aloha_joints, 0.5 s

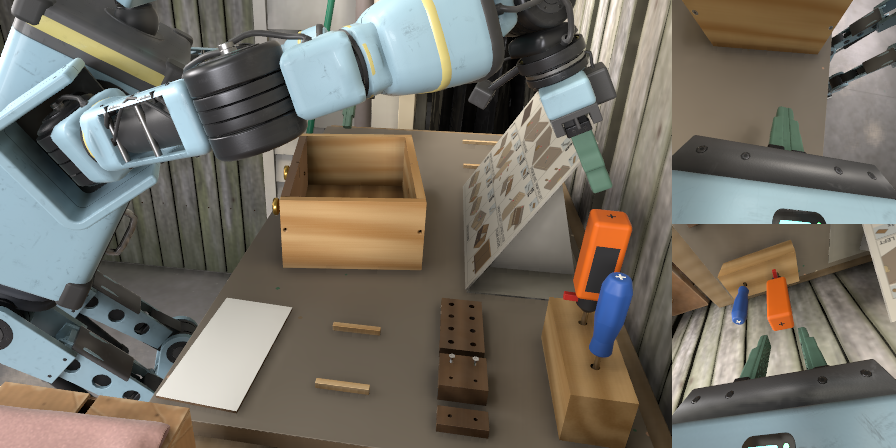R joints 152 52 -107 64 86 -81 36, 661 -518 303, 43 -22 -88, 45 89 -1, 40. L joints 103 44 -58 72 109 -103 95, 560 267 127, -26 -54 -80, -90 44 -1, 0. Torso joints 345. Base. Camera 242 -1042 551, 19 87 -46, 98 -22 0
[1.799, 0.769, -1.010, 1.254, 1.904, -1.795, 1.650, 0.00, 2.646, 0.910, -1.875, 1.114, 1.500, -1.416, 0.634, 0.36, 0.345, 0.000, 0.000, 0.000]

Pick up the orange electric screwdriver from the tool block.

[1.799, 0.769, -1.010, 1.255, 1.904, -1.795, 1.650, 0.00, 2.614, 0.947, -1.877, 1.186, 1.466, -1.378, 0.679, 0.62, 0.345, 0.000, 0.000, 0.000]
